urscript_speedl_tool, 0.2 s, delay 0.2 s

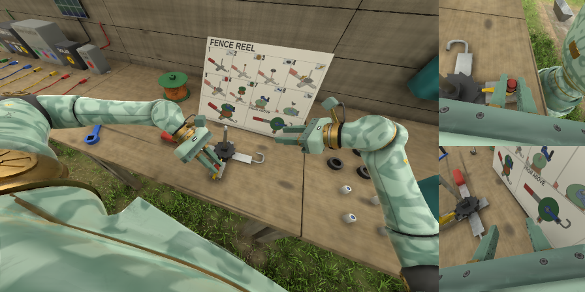R 210 366 318, -63 58 52, 64 0 77, 48. L -10 396 217, 66 60 -44, -55 0 -83, 17. Base. Camera 454, 0 80 60, 100 0 0

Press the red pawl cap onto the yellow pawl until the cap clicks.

speedl(in_tool([0.000, 0.000, 0.000, 0.00, 0.00, 0.00]), a=5) # right
rq_move(144) # right
speedl(in_tool([-0.004, 0.000, 0.004, 0.00, 0.00, 0.00]), a=5) # left
rq_move(255) # left
set_base([0.000, 0.000, 0.00])
